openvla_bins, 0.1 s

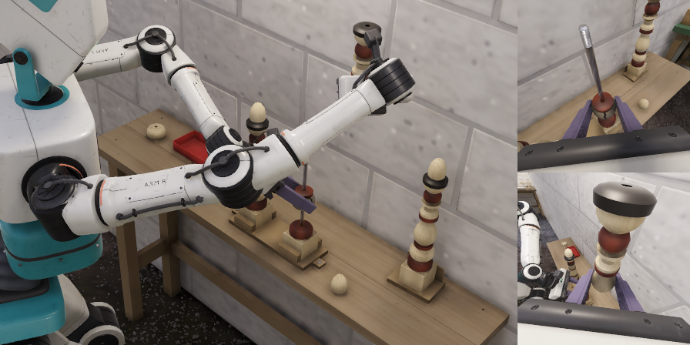R 195 -146 1537, -9 1 100, 100 -4 9, 48. L 105 60 1780, 68 46 57, 27 57 -78, 52. Base. Camera 1256, 2 -81 -59

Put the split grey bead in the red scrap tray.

128 128 128 128 128 128 75 128 112 116 128 128 128 81 128 128 128
